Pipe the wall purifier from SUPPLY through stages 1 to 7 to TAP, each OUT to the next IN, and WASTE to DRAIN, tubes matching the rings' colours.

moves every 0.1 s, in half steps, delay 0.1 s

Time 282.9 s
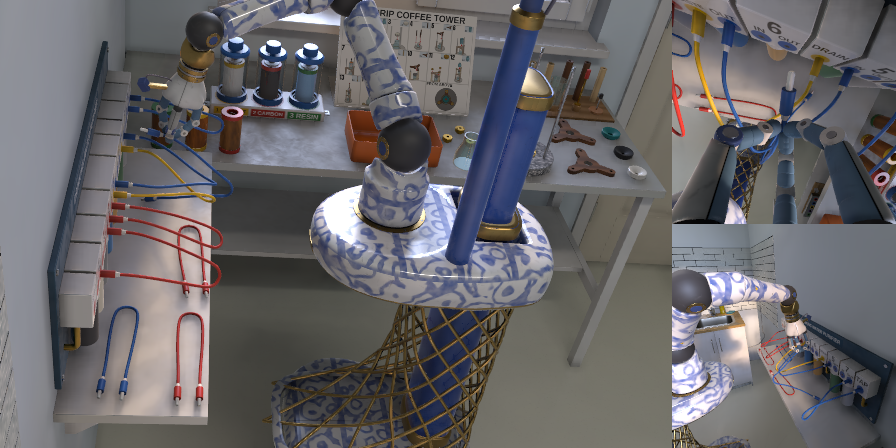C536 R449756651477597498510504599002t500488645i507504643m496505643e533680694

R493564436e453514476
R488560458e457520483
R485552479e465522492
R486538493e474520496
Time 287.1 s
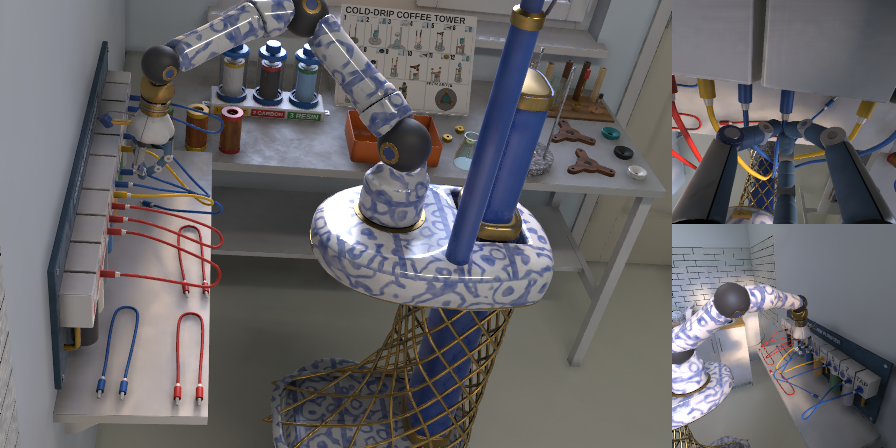C536 R438769638490599499528504596004t500488645i508505643m495506643e511689681

R500500498506490509500t500489501i512507503m484506503
R500500498512480516500t500495501i506504502m487505503e513486501
R501502498517470521500m491504502
R500502498518466525500m495502501
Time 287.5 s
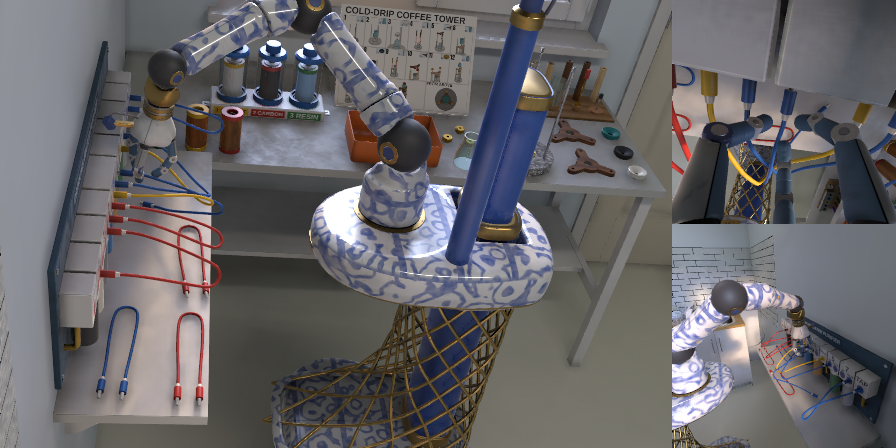C536 R438769637482598503518500598032t500476646i520511647m478512647e513687681

R500502498520464526500m501499500
R500500498521464528500m504498499e524472498
R498502500521464528500
R498502500518464527500
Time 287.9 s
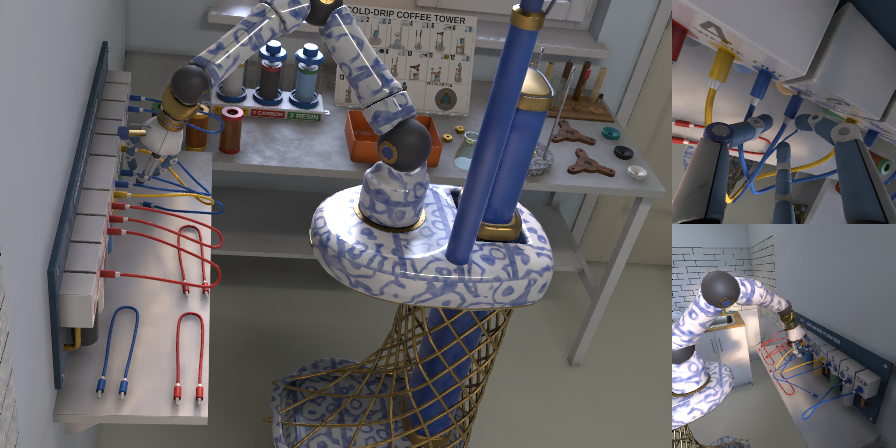C536 R437769637461591510493486599032t500477647i520512647m478512647e518681680

R500502498520464526500
R500502498520464526500m501500500
R498502500518466527500e517490502
R498502500518466527500
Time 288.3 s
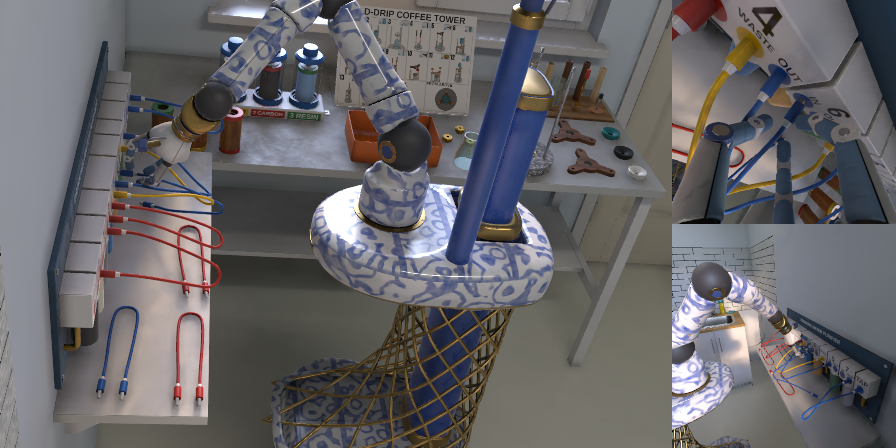C536 R436769637441580510472468591031t500477647i520512647m480512646e522676679

R500502500518468525500
R500502500515472521500
R498502499511480514500e500518527
R498502500506488509500
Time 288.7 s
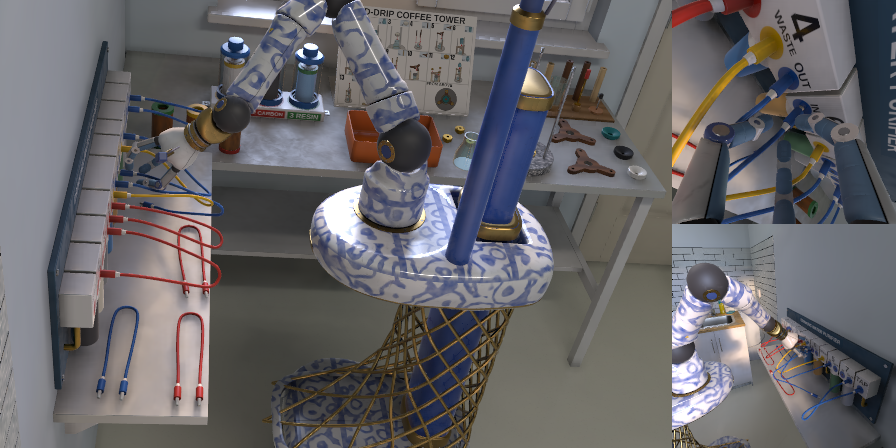C536 R436770637427568504460453578030t500477647i520512647m480512647e524676681

R500500500503494505500
hold
hold
hold
R498504500
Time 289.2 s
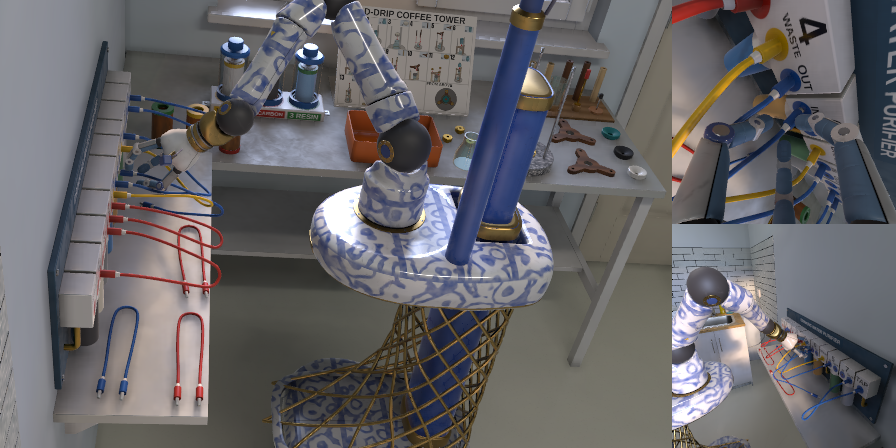C536 R435770637425566503458450576030t500477647i520512647m480512647e524678684

R496506499t500503500i497498500m502499500
Rt500505500i495497500m504498500
Rt500505500i498498500m504497500
Rt500505500i500499499m504497500
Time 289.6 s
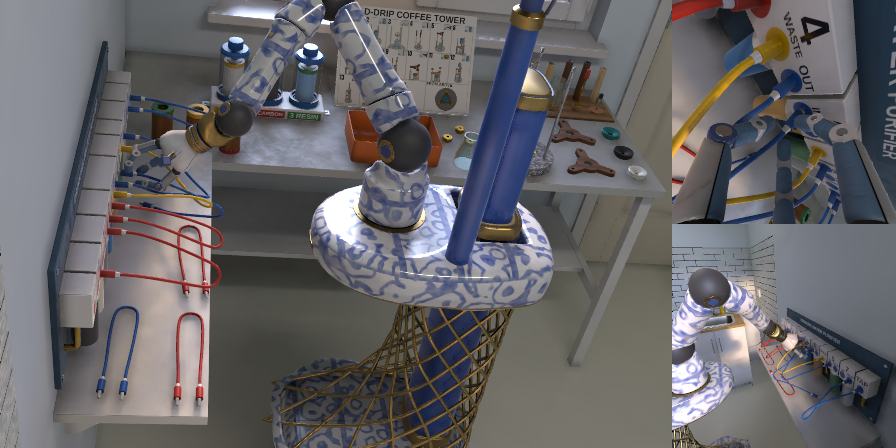C536 R435770636425566503458450576025t500481647i518511648m482511647e524679685

R498502500t500505500m504497500
Rt500505500m504498500
Rt500505500m505498500
Rt500505500m505498500
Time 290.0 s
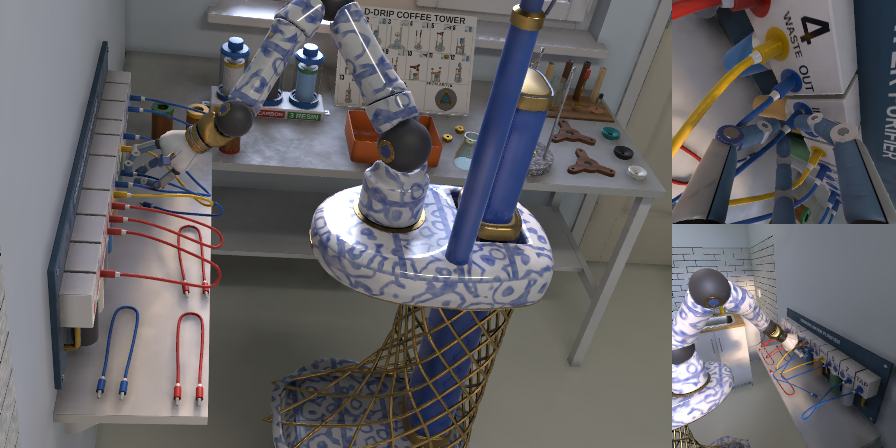C536 R435770636425566503458450576018t500486647i519511646m486508647e523679685

Rt500505500m505497500
Rm505497500
Rt500500499m505497499
Rt500506497i495497498m506496496
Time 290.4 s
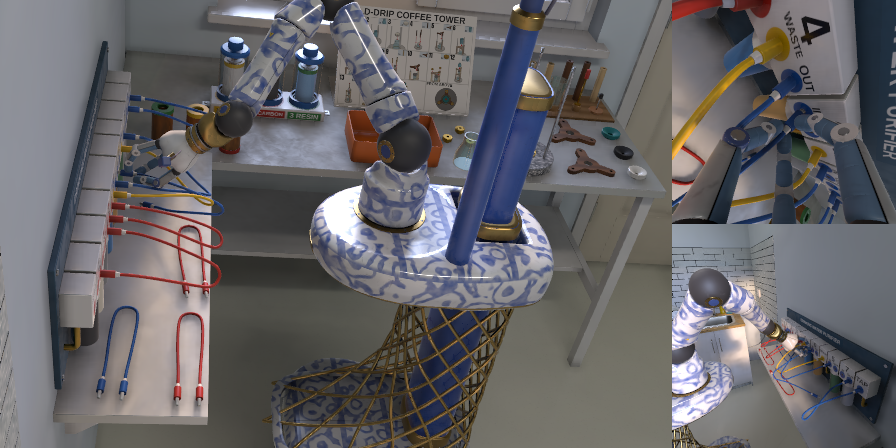C536 R435770636425566503458450576013t500490647i519511646m491506648e523679685

Rt500513493i486492493m514491490
Rt500516492i482490491m518490488
Rt500515492i481489491m518489488
R494502501t500516491i480488490m520488486
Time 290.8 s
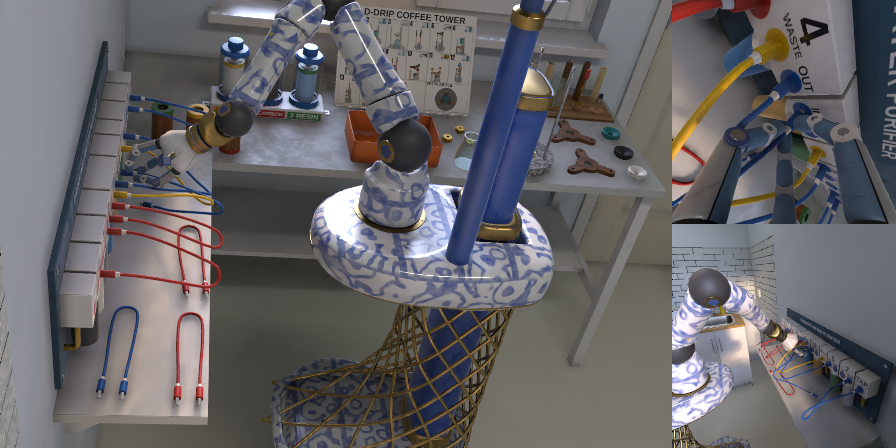C536 R435770636425566503459449576010t500492646i518510645m492506647e523679685

R488504501t500518490i479488488m522486484
R484506502t500519489i477487487m523485482
R478508501i478487487
R475508500
